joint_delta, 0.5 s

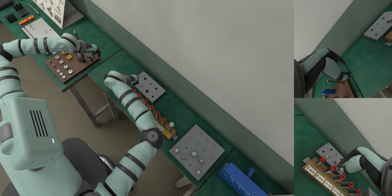R joints 99 17 -69 81 84 -108 118, 552 106 940, 1 1 -100, 100 0 1, 0, tips 14 32 105, 14 47 106, 6 38 53. L joints 51 96 -37 114 92 -67 60, 520 378 952, 0 0 -100, -100 1 0, 17, tips 13 -19 104, 13 -60 106, 5 -37 62. Torso joints 188. Base. Camera 245 -326 1836, 31 33 -89, 72 -69 0

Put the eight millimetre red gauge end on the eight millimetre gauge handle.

R491494495492484512495500t501509497i500492497m500500500 L500500500500500500500501t500500500i500501500m500500500 B500500500
